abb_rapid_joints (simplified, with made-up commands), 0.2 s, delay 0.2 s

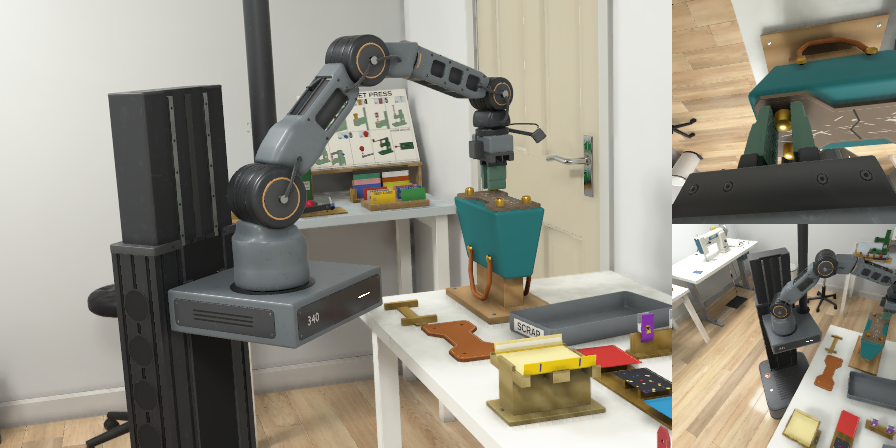R joints -65 36 74 0 69 -163, 289 494 243, 1 1 -100, 74 -67 0, 17. Torso joints 502. Base. Camera 1114 -1376 543, -54 82 -18, 84 54 -6
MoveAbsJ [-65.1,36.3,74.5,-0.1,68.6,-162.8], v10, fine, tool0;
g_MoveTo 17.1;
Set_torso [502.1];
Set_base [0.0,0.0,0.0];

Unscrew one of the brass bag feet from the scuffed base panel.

MoveAbsJ [-65.2,36.4,74.0,-0.5,69.2,-119.5], v10, fine, tool0;
g_MoveTo 32.1;
Set_base [0.2,0.0,0.0];
